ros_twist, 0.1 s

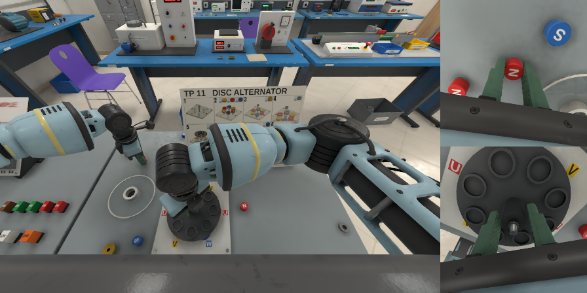R 334 81 70, -1 -1 -100, 71 -71 0, 37. L 537 314 20, 0 0 -100, -87 -50 0, 23. Base. Head 0 50. Camera 187 0 517, 64 0 -77, 0 -100 0

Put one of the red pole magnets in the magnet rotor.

right_twist: {linear: {x: 0.010, y: -0.031, z: 0.167}, angular: {x: 0.00, y: 0.00, z: 0.00}}
right_gripper: {position: 0.037}
left_twist: {linear: {x: -0.041, y: -0.070, z: 0.117}, angular: {x: 0.00, y: 0.00, z: 0.00}}
left_gripper: {position: 0.014}
cmd_vel: {linear: {x: 0.000, y: 0.000}, angular: {z: 0.00}}
head: {pan: 0.00, tilt: 0.00}
